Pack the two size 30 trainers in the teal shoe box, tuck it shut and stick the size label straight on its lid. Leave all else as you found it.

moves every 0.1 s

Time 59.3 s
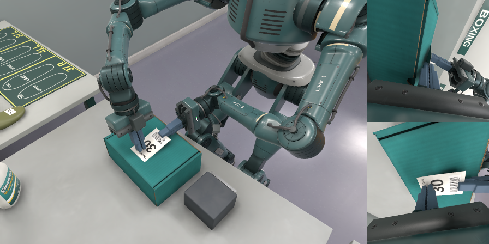C545 R470642362518596481572500569002e455583448 L482642375422517440488402488000e566612347

R500504500
R500504500
R500504500
R500504500
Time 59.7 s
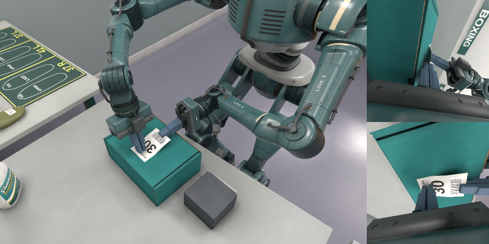C545 R470643362518596481572500569002e455584448 L482642375422517440488401488000e566612347

R500504500
R500505500
hold
hold
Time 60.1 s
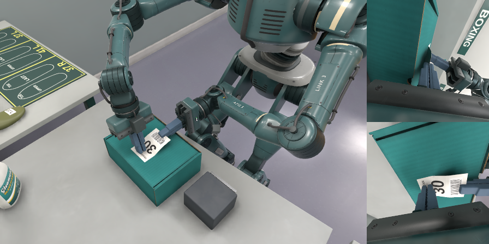C545 R470644362518596481572500569002e455584448 L481642375422517440488401488000e566612347

hold
L501499501500500500510
hold
hold
L500501500
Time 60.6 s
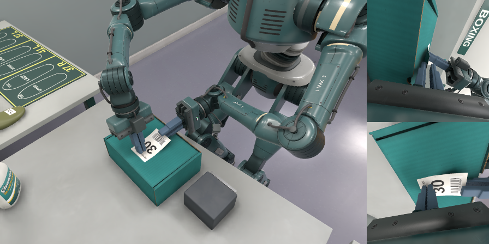C545 R470644362518596481572500569002e455584448 L482641375422517440488401488010e566612347

L504500503
L513498509
L519496514
L520496515
